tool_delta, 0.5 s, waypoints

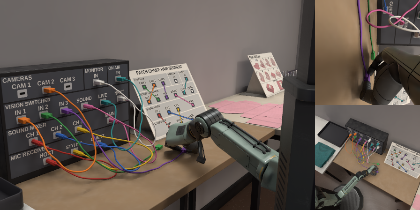R 99 419 1116, 29 65 71, -91 -4 41, 6, tips 22 38 128, 24 73 130, 8 53 81, -13 49 72. Base. Camera 1205, 0 22 98, 100 0 0

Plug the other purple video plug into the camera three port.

R482497419487500488494t501510496i501490496m500501496r500502496 B500500500
